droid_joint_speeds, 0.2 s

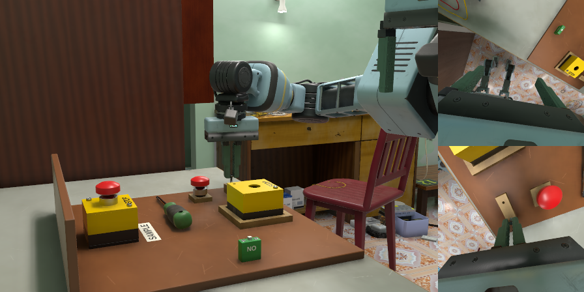R joints -21 68 68 122 85 -105 -51, 304 -537 63, 0 0 -100, 90 -44 0, 8. L joints 149 1 -75 94 117 -102 99, 359 -69 275, 0 0 -100, 0 -100 0, 110. Torso joints 302. Base. Camera 936 244 312, -60 -78 -19, -79 61 -1

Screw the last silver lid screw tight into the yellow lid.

[0.10, 0.09, 0.19, -0.04, 0.16, -0.24, -1.05, 1.00, 0.00, 0.00, 0.00, 0.00, 0.00, 0.00, 0.00, 0.00, 0.000, 0.000, 0.000, 0.00]
